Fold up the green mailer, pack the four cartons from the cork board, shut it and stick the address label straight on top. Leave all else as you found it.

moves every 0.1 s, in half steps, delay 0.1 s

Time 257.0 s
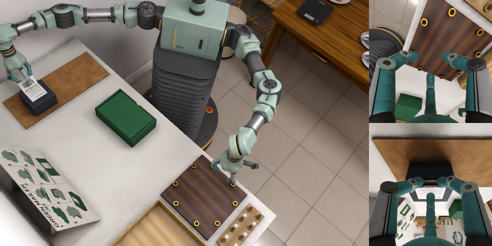C560 R357848488526593475594482529029t500477645i519511645m481511645e398799545 L576832382501600499525498403050t500532647i528484646m471483647e612776444

R508494498t500503501i498499501m502499501
R508494498t500500502i501500503m499501503
Rt500500501i500500501m500500501
R505496497t500501501i500500501m500500501
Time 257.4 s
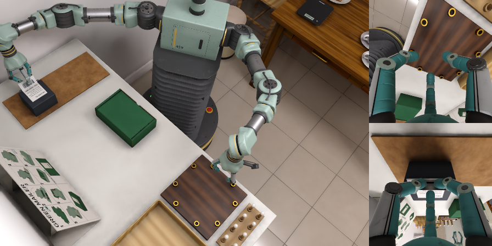C560 R358847487526593475594482529020t500482646i515509645m485509646e398799545 L576832382501600499525498403050t500532647i528484646m471483647e612776444

R505496497t500504499i495497498m505497498
Rt500510496i488493494m512493494e501494493
Rt500502499i498499499m502499499
Rt500497502i504503503m496502503
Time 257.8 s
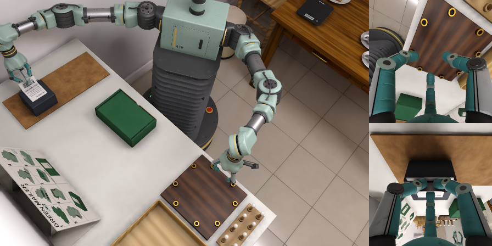C560 R358847486526593475594482529009t500486645i511506644m489506644e398799545 L576832382501600499525498403050t500532647i528484646m471483647e612776444

R503496503t500494503i507504505m493504505
Ri507505504m496503502
Ri503502501
Ri500500499
